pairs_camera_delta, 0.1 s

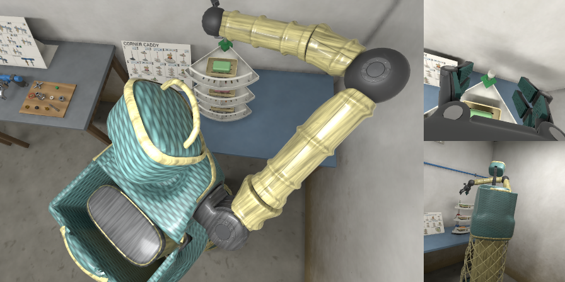R 47 -476 942, 16 -41 90, 99 11 -12, 90. Base. Camera 1297, -6 -35 -94

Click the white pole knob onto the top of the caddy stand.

position x=-5 y=+8 z=-32 rotation rx=-0.1 ry=+0.0 rz=+0.0 grip=+9
